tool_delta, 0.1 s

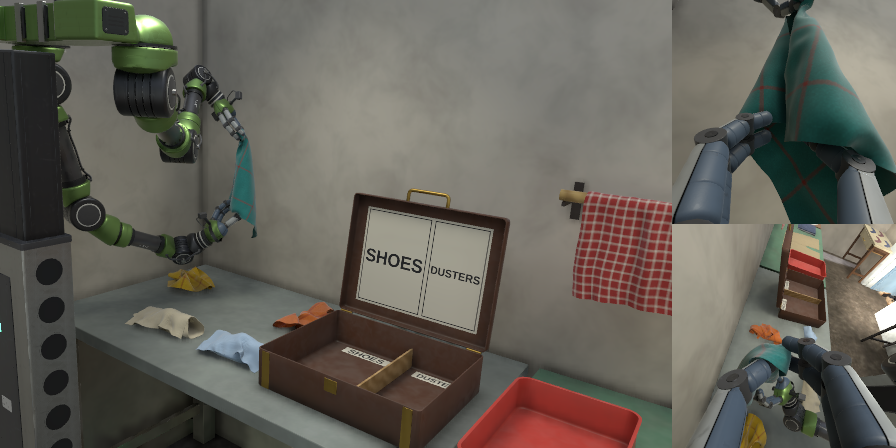R -310 171 1952, 56 66 -51, -40 -33 -86, 0, tips 0 -3 146, 12 6 148, -12 5 147. L -322 414 1958, 51 -65 57, 75 0 -67, 26, tips 0 22 145, 12 -21 147, -12 -21 147. Base. Camera 1532, 1 23 97, 100 -5 0

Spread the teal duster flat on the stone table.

R500500500t500515492i500487494m500490496 L500500500500500500492t500495500i500505500m500505500 B500500500
